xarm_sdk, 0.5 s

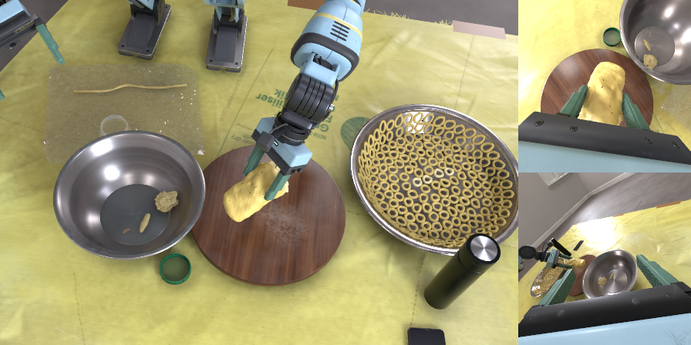R 466 -180 329, 66 66 -36, 61 -75 -27, 110. L 505 252 157, 36 -30 -88, -73 -68 -7, 61. Camera 1102 250 1124, -54 0 -84, -13 99 8
right.set_servo_cartesian([465.6, -179.9, 328.6, -143.5, -63.0, 5.6])
right.set_gripper_position(850)
left.set_servo_cartesian([505.1, 252.2, 157.1, -175.4, -27.6, -49.3])
left.set_gripper_position(468)

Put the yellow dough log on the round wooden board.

right.set_servo_cartesian([465.6, -179.9, 328.7, -143.4, -63.1, 5.5])
left.set_servo_cartesian([505.1, 263.6, 134.2, -175.2, -27.6, -49.4])
left.set_gripper_position(455)
